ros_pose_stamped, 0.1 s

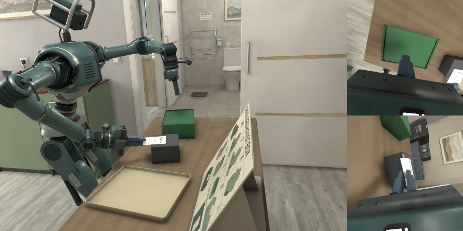R 383 -331 79, 89 37 -25, 27 1 96, 9. L 529 -13 191, 13 -1 -99, -3 -100 0, 0. Base. Camera 556 -1370 522, -4 95 -31, 100 2 -6
right_pose: {position: {x: 0.3832, y: -0.3309, z: 0.0788}, orientation: {x: 0.469, y: 0.637, z: 0.525, w: 0.314}}
right_gripper: {position: 0.0087}
left_pose: {position: {x: 0.5288, y: -0.0130, z: 0.1910}, orientation: {x: 0.998, y: -0.017, z: 0.067, w: 0.002}}
left_gripper: {position: 0.0000}
base: {forward: 0.0000, left: 0.0000, turn_left: 0.000}

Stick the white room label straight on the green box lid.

right_pose: {position: {x: 0.3830, y: -0.3309, z: 0.0786}, orientation: {x: 0.469, y: 0.637, z: 0.525, w: 0.314}}
right_gripper: {position: 0.0000}
base: {forward: 0.0000, left: -0.0001, turn_left: 0.000}
